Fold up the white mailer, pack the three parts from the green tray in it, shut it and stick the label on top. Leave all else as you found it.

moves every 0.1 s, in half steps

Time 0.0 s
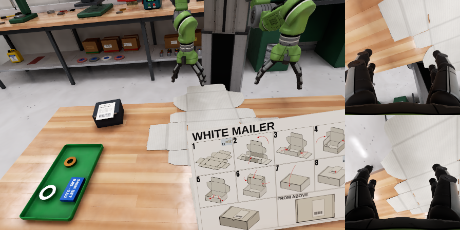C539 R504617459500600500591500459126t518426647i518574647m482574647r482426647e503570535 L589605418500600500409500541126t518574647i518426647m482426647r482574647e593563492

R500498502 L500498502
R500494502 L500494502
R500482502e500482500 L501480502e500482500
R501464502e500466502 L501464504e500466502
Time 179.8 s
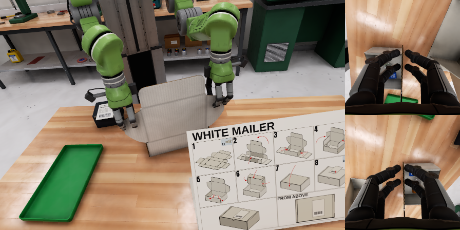C539 R450600368500600500475500597005t518490646i518511647m482511647r482489647e419559436 L525599388500600500525500403008t519511646i518487646m482489647r482512646e508553462

Rt500505500i500495500m500495500r500505500 Lt500496500i500504500m500505500r500495500
Rt500504500i500494500m500495500r500505500 Lt500496500i500504500m500505500r500495500
Rt500505498i500492497m500492497r500507497 Lt500498500i500505500m500501500r500495500
Rt500515491i500477486m500477487r500522487 Lt500501500i500505500r500500499
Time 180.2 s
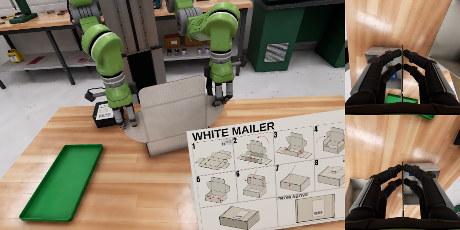C539 R450599368500600500475500597000t518493647i518508648m482508647r482493647e419559436 L525599388500600500525500403001t519508647i518491647m482492647r482509647e508553462

Rt500525484i500465475m500465476r500534476 Lt500495498i500507497m500509496r500492497
Rt500527482i500462472m500463473r500536473 Lt500484492i500521488m500525487r500477488
Rt500526483i500463473r500535474 Lt500474485i500532478m500536476r500465477
Rr500535475 Lt500472482i500535474m500539471r500462472
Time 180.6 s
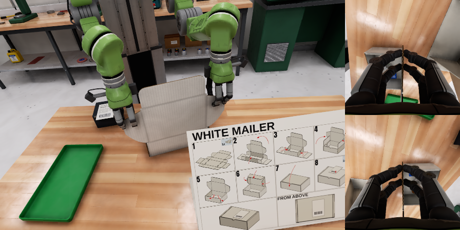C539 R450600368500600500474500597000t518495646i518507646m482507646r482494645e419559436 L525600388500600500525500403000t519507646i518494646m482494646r482507646e508553462

Lm500538472r500463473
hold
Lt500474483
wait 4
R498496501
hold
hold
hold
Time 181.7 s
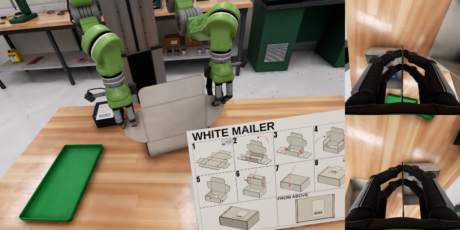C539 R450600368500600500475500597000t518495646i518507646m482507646r482494645e419559436 L525599388500600500525500403000t519506646i518494646m482494646r482506646e508553462

R498498508500516500500 L498500508500484500500
R497500514500532500500 L497500514500466500500
R497500522500548500500 L493500521500450500500
R499498527500560500500e495500519 L488500524500440498500
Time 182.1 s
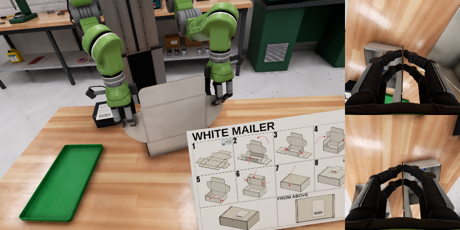C539 R450600370500600500490500599000t518494646i518507646m482507646r482494645e419560438 L525600390500600500541500409000t519506646i518494645m482494646r482506646e507554464

R503498530500570500500e494494523 L483500525500432500500
R507498531500574500500e495496521 L482500524500426500500
R509498529500576500500e498500518 L478500521500424500500
R512498526500576500500e499500514 L475498516500424500500e495508505
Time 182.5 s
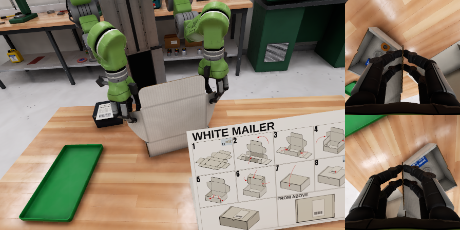C539 R451600376500600500546500589000t518494646i518507646m482507646r482495645e417560442 L521600395500600500584500446000t519506646i518494645m482494646r482506646e505558468

R517498523500576500500r500534476e501500511 L472498512502424500500
R519498521500578500500e502500507 L473500510502424500500e496502499
R520498519500576500500 L471500507500426500500
R521498516500572500500e505498503 L472500503500430500500
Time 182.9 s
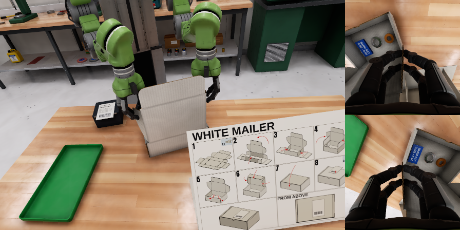C539 R455600381500600500586500551000t518494646i518507646m482507646r482495645e418560445 L515600396500600500600500498000t519506646i518494645m482494646r482506646e504559469

R522498512500566500500 L475500500500434500500
R518498509500560500500 L480500499500440500500e495498497
R515498506500548498500 L484500498500454500500e496492499
R510498502500532500500 L490500500500468500500
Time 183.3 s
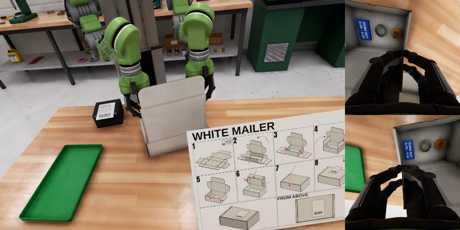C539 R460600383500600500599500511000t518494646i518507646m482508646r482495645e419560444 L510600396500600500592500539000t519506646i518494645m482494646r482506646e502559469

R502498500500508500500r500533477e501496496 L497500503500492500500
R492498500500486500500e495490503 L507500506500514500500e500500500
R482498498500462500500 L516500508500538500500
R476498496500444500500 L523500508500556500500
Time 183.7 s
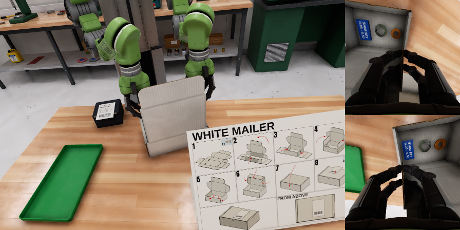C539 R459600382500600500598500520000t518494646i518507646m482507646r482495645e419559444 L511600396500600500595500532000t519506646i518494645m482494646r482506646e502559470

R473498491500432500500 L528500505500568500500r500464475
R474498487500428500500t500520488i500471481m500470481r500526484 L531500501500574500500
R477498484498430500500t500507497i500489495m500489495r500510496 L530500497500576500500
R481498485498436500500t500499500i500501500m500501500r500500499 L530500495500574500500
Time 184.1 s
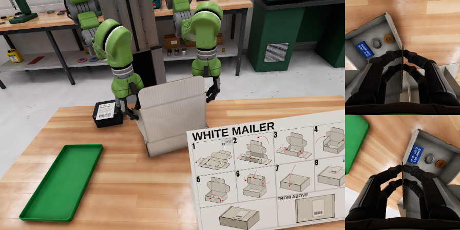C539 R454600379500600500576500566000t518494646i518507646m482507646r482494646e417557445 L517600396500600500598500479000t519506646i518494645m482494646r482506646e504557469

R486500488500450500500t500499500m500501500r500499500 L527500490500574500500
R492500492500466500500t500498500i500501500m500502500r500499500 L526500486499574498500
R497500497500482502500t500498500i500501500m500502500r500499500 L523500483499574498500
R498494500500492502500t500494500i500505500m500505500r500494500 L521498481500574500500
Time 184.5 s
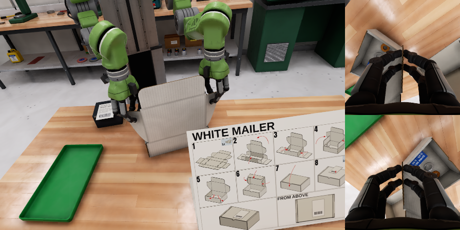C539 R451600377500600500555500584002t518491646i518509647m482510646r482492646e417555444 L522600393500600500572500430000t519506646i518494645m482494646r482506646e506553467

R495462497498484500500t500488500i500513500m500511500r500486500 L517498480500570500500
R490432489495468497500t500498500i500503500m500502500r500495500 L513498481498564500500
R492428473489454493500t500496500i500505500m500505500r500494500 L508498485498550500500
R494442457485446492500t500493500i500507500m500508500r500493500 L504498491498534500500
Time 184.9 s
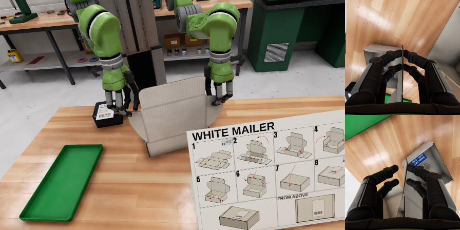C539 R450589374503600496536502593015t518485646i518516647m482516647r482484646e417550443 L525600389500600500533500406000t519506645i518494645m482494646r482506646e508550463

R499456440480442491500t500485500i500513500m500514500r500487500 L501498496498518500500
R505464429476438488500t500482500i500517500m500517500r500483500
R515468432477442486500t500485500i500516500m500515500r500484500
R524470444480450489500
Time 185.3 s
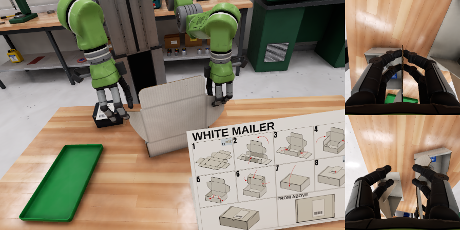C539 R451582361513598486498514599045t518469646i518530647m482530647r482470646e417548436 L525600388500600500525500403000t519506645i518494645m482494646r482506646e508550462

R543470468485462492500
R565470489489476493500i500502500
R581470508
R591472523
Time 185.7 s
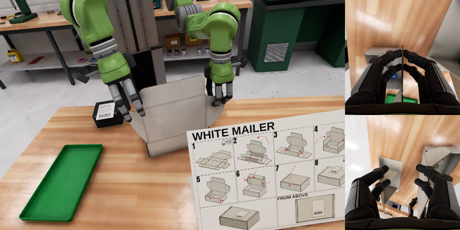C539 R465575355523596481476524594059t518462646i518537647m482537647r482462646e421546431 L525600388500600500526500403000t519506645i518494645m482494646r482506646e508550462

R597476531
R597480531498498500500
R597486533
R595492534
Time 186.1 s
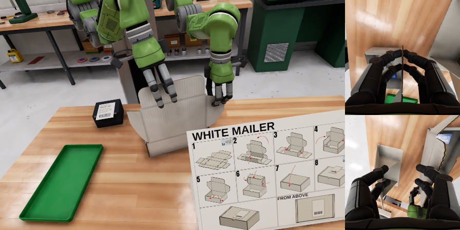C539 R486571361523596481475525594059t518462646i518537647m482537647r482462646e430544430 L525600388500600500526500403000t519506645i518494645m482494646r482506646e508550462

R597494535
R591494533
R556496522
R518498511i500501500
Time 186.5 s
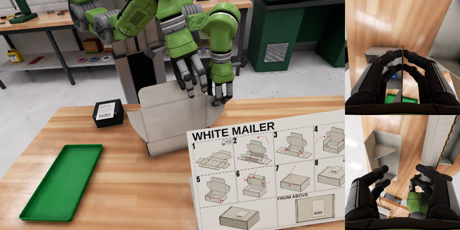C539 R503570367522596481475525594058t518462646i518537647m482537647r482462646e440542429 L525600388500600500526500403000t519506645i518494645m482494646r482506646e508550462

hold
hold
hold
Ri500502500
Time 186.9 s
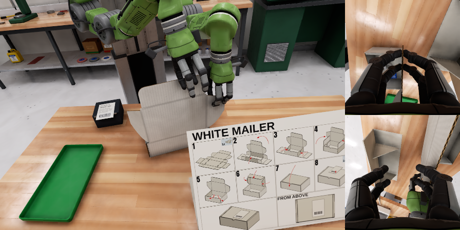C539 R503570367523595481475525594058t518462646i518537647m482537647r482462646e440542429 L525600388500600500526500403000t519506645i518494645m482494646r482506646e508550463

R498500501
hold
R496500501
hold
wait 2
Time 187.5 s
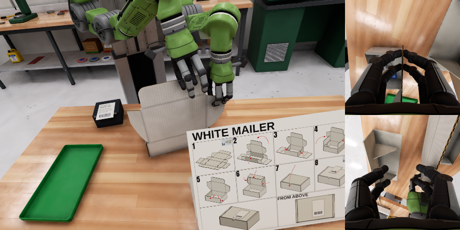C539 R503570367523595481475525594059t518462646i518538647m482537647r482462646e439542429 L525600388500600500526500403000t519506645i518494645m482494646r482506646e508550463

R494502523
R486506546
R483510560
R482516562 L498496501500500498500
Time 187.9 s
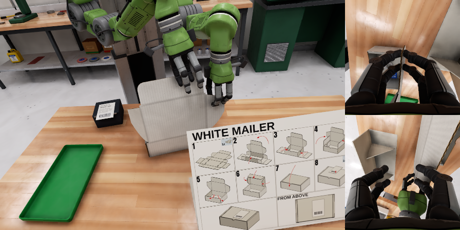C539 R501572376523595481475525594059t518462646i518537647m482536646r482462646e436545435 L525600388500600500525500403000t519506645i518494646m482493647r482506646e508550463

R483528558
R486544554502500500500m500503500
R489558543 Lt500475484i500536473m500540471r500466476
R493568529m500504500
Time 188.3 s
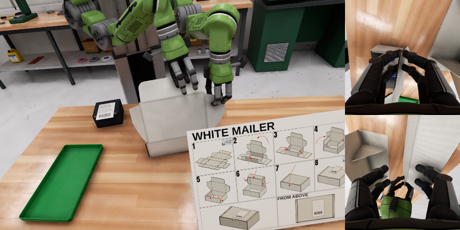C539 R498580386523595481475524594056t518462646i518535646m482537646r482462646e430551442 L525600388500600500525500403000t518506645i518493646m482492647r482504645e508550463

R495572511i500504500m500502500
R499574498
R500570484i500510503 Li500537472m500542469
R501562478i500512504m500500501
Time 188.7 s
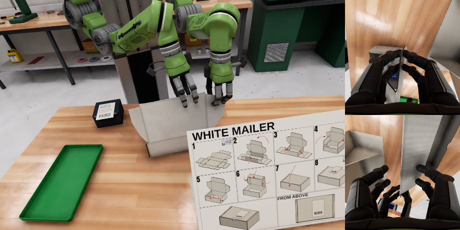C539 R499593385522596483475523594062t518462646i518540646m482538646r482462646e429556444 L525600388500600499525499403000t519505645i518493646m482493647r482505645e508550462

R502532482i500506502m500499500
R499506496i500501501m500499500
R495478513i500499501
R492454523i500497501e497500505 Le500490498
